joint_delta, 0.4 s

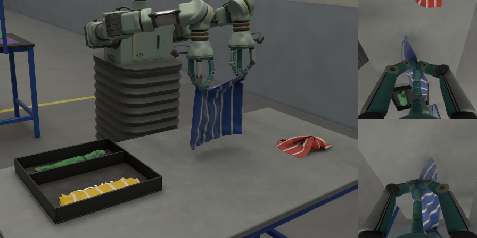R joints 105 17 -89 62 -125 117 51, 639 -117 282, 14 0 -99, -70 71 -10, 2, tips 0 -8 147, 7 6 146, -9 5 147. L joints 110 10 -95 56 -117 114 35, 635 71 303, 14 0 -99, 89 44 13, 1, tips 0 7 146, 7 -7 146, -7 -6 147. Torso joints 395. Base. Camera 1700 -983 655, -76 56 -34, 58 81 4

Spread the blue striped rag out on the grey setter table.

R499499500498500499499528t500526482i472482476m531481473 L499500500497500499498529t500476484i472519474m530519473 B500500500
